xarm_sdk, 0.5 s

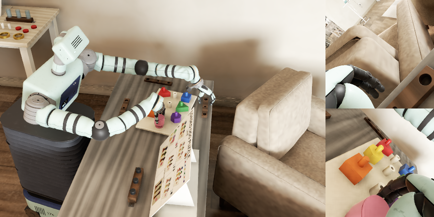R 590 112 69, 0 0 -100, 2 100 0, 46, tips 13 8 104, 18 67 105, 3 66 106. L 780 354 42, -1 0 -100, -98 -18 1, 45, tips 13 -11 105, 18 -68 105, 3 -69 106. Base. Camera 1057 -1238 1260, -25 74 -62, 95 32 1
right.set_servo_cartesian([589.9, 112.4, 69.3, 179.8, 0.2, 179.0])
right.set_gripper_position(487)
right.move_thumb(12.6, 7.9, 104.5)
right.move_index(17.9, 66.9, 105.4)
right.move_middle(2.8, 66.4, 105.7)
left.set_servo_cartesian([779.5, 353.6, 41.7, 179.7, 0.0, -79.8])
left.set_gripper_position(477)
left.move_thumb(13.2, -10.8, 104.8)
left.move_index(18.0, -68.4, 105.1)
left.move_middle(3.1, -68.9, 105.5)
base.move(0.0, 0.0, 0.0)

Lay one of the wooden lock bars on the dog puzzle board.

right.set_servo_cartesian([589.1, 113.1, 48.2, 180.0, 0.8, 179.1])
right.set_gripper_position(329)
right.move_thumb(12.5, 22.8, 102.8)
right.move_index(17.5, 58.4, 104.4)
right.move_middle(3.2, 59.8, 104.5)
left.set_servo_cartesian([779.9, 354.0, 12.0, 180.3, 0.2, -79.2])
left.set_gripper_position(368)
left.move_thumb(12.8, -13.5, 104.6)
left.move_index(18.0, -65.0, 105.2)
left.move_middle(3.1, -65.5, 105.3)
